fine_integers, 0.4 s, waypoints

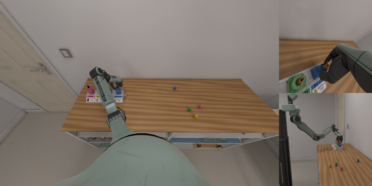R 687 260 124, 0 0 -100, 66 -75 0, 22, tips 19 27 148, 21 83 149, 9 54 84, -14 50 75. Base. Head 5 50. Camera 107 6 758, 64 5 -77, 8 -100 0
68682,25960,12430,-29410,-11024,-15,2206,1913,2731,14838,2053,8286,14930,853,5407,8391,-1413,4961,7463,0,0,0,805,8789

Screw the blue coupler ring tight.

68652,25947,12305,-29414,-11012,-3,994,-376,3648,14854,4177,7393,14958,852,5405,8312,-1415,5057,7299,-27,0,-2,823,8797
